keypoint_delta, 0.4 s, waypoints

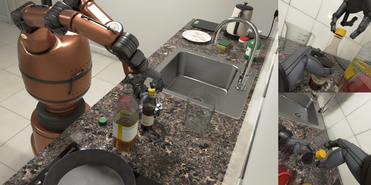R 86 589 847, 0 100 -1, 98 0 18, 40, tips 13 13 104, 20 66 105, 5 66 105, -8 34 55. L 88 692 843, -21 17 -96, -96 16 24, 41, tips 13 -13 104, 17 -66 105, 3 -66 105, -11 -64 102. Camera 780, 4 58 81, 100 -7 0

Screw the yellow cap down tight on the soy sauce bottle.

R502500501513500502488500497t500509501i500491500m500491500r500500500 L500501500515497496487501504t501471492i500516497m500509498r500504499
